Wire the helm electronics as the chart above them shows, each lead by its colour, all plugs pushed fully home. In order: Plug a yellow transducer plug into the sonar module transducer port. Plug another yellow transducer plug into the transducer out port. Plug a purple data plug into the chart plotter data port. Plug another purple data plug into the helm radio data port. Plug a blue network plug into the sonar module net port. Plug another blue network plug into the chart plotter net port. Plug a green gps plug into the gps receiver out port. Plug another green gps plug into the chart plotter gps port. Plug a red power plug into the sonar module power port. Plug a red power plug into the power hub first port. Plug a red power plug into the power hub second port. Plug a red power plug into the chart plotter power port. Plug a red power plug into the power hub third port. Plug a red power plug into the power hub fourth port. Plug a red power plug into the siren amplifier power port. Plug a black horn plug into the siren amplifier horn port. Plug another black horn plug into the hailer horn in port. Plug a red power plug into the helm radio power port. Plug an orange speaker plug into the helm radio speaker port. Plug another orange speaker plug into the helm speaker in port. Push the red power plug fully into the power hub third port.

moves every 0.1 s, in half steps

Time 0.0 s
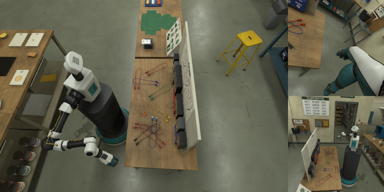C562 R420823284500600500590500456096t515488623i521606624m504606625r487607622l472604602e318780306

R503498503
Rm500498500
Ri498500500m500481499r500489501l500498501
Ri496500500m500456485r500458494l502476507
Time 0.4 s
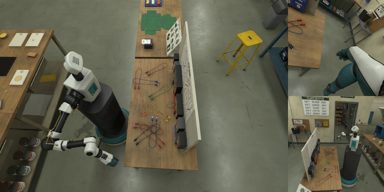C562 R420823284500600500590500456096t515488623i520606624m504595625r487600622l472603603e317780306

Ri495500500m502444462r502436467l506446496
Rm502458456r503448447l507438468
Ri498500500m502482468r502476456l504462454
Rl502488463
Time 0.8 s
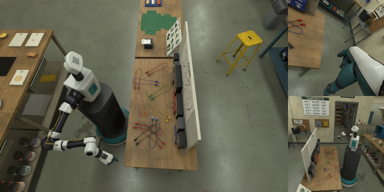C562 R420823284500600500590500456071t515488623i516604624m506544582r490539575l478538577e317780306

Rm500499494l500500484
Rm500500496r500501495l501500494
R503502500r500500498l501500498e500504500
R504516502m500500498r500500498e500504497
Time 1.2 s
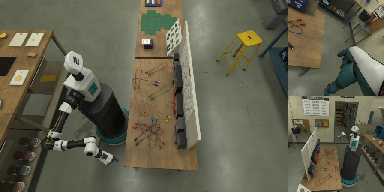C562 R420824284500600500590500456072t515488623i516605624m506544575r490540568l479539560e317780306

R505534503r500500498e502534499
R505554503501500502500r500500498e507584505
R507560502501500502500e514616512
R506562501e513602510
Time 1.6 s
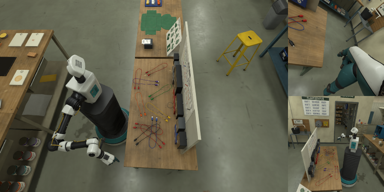C562 R420834284500600501590501456072t515488623i516605624m506544574r490540566l479539560e319794307

R504548502500500503500e507560502
R503544503500500503500e505540496
R503546503501500504500e505540496
R504552502e502536493
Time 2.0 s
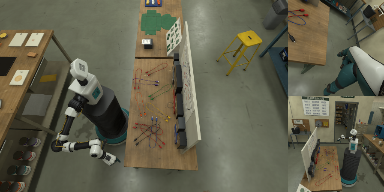C562 R420844285498600501590503456072t515488623i516605624m506544574r490540566l479539560e320806307

R503542500e495480481
R501522502501500502500e495466484
Re498476491
R503494503
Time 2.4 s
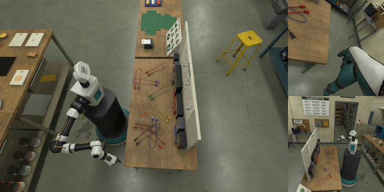C562 R420850284496600502590504456072t515488623i516605624m506544574r490540566l479539560e320803305

Re500502500
hold
hold
R509498495499500498500t500509501i500491501
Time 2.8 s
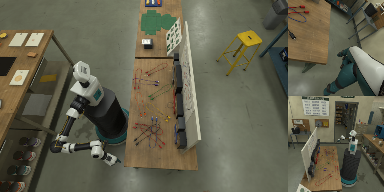C562 R420850284496600502590504456071t515488623i516605624m506544574r490540566l479539560e320803305

R520498499t500512501i500489501
R529500505t500513501i500487501
R532500505500498500500t500512500i500487500
R530500502499498498500t500513500i500486500
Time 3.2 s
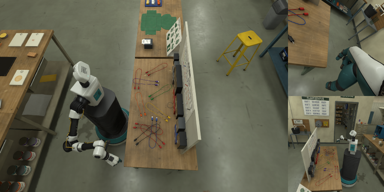C562 R426850284498600502590503456046t515504624i516587625m506544574r490540566l479539560e331828311

R528498503t500513500i500488500
R527498502499500498500t500512500i500487500
R528498500t500511500i500489500
R538498500t500509500i500495500
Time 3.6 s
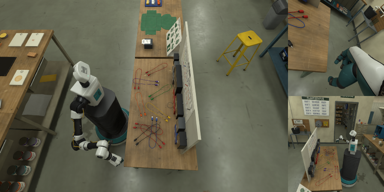C562 R431850283499600502590502456024t515519624i516572625m506544574r490540566l479539560e342839316

R551498500501502504500t500500499i500498500l500500499
R545498502t501514497i501483496m500500498r500501498l500501498
R524496504498500504500t500501500i500497500m501500500r500501500l500501500
Rt501518496i502484495m500500499r500501498l500500499
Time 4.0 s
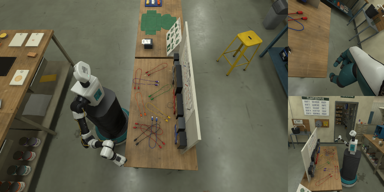C562 R439850283496600502590504456012t515526623i516564624m506543573r490541566l479539559e359846322

Rt500496502i499508502m500500501r500500501l500500501
hold
Rt499491502m500500501
hold
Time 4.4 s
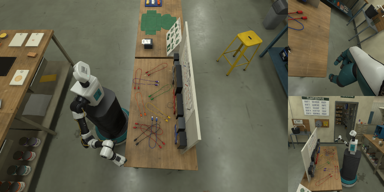C562 R438850283496600502590504456017t515524625i515569625m506543574r490540566l479539560e359846323

R502496506
hold
R499494506
hold
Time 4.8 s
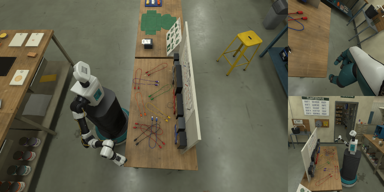C562 R438850284496600502590504456018t515523624i515570626m506543574r490540566l479539560e360846323

hold
hold
B499501502
B497508509
R500496503 B492519522
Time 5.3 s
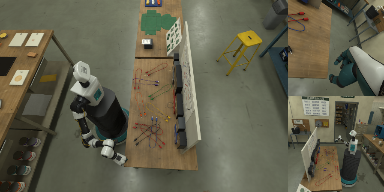C562 R439850285496600502590504457018t515523624i515570626m506543574r490540566l479539560e361846324

R501494507500500500500 B486531537
B481540550
B477547558
B475551563
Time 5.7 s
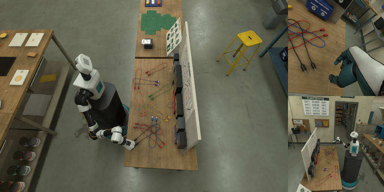C562 R459850318496600501596504471018t515523624i515570626m506543574r490540566l479539560e374846341

B474553565
B476550562
B478544555
B482537546
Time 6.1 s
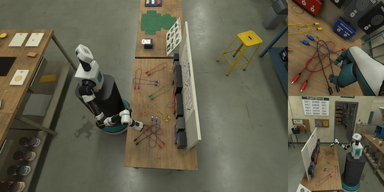C562 R475850357496600501599504487018t515523624i515570626m506543574r490540566l479539560e387846365

B487528534
B494515519
B499508511
B504513516
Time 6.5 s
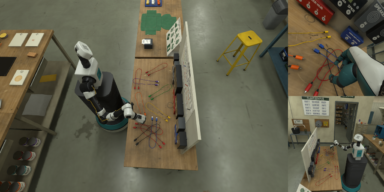C562 R479850369496600500600504493018t515523624i515570626m506543574r490540566l479539560e391845376

B508527530
B511541546
B513552559
B514559567
